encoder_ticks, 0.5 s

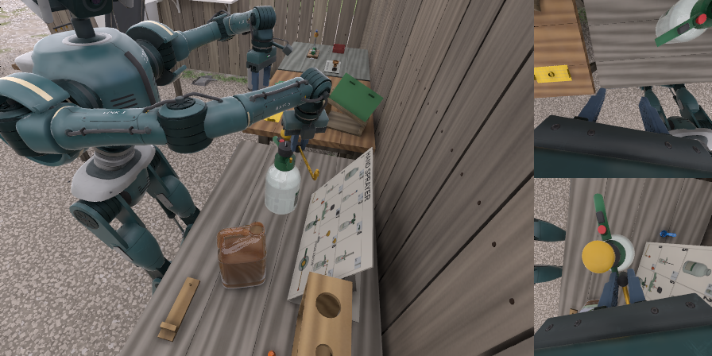R joints 96 -6 -93 45 109 -86 -65, 537 89 289, -11 21 -97, 90 44 0, 17. L joints 96 74 -76 119 -78 107 -150, 359 326 346, -2 1 -100, -30 -96 0, 59. Torso joints 436. Base. Camera 594 -553 746, -16 72 -68, 97 25 3
3136,1977,995,2558,3284,1069,1308,17,3136,2890,1186,3405,1159,3267,342,59,436,0,0,2048

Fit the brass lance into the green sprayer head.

3130,2041,1000,2659,3278,1086,1337,0,3136,2890,1186,3406,1159,3268,342,59,436,0,0,2048
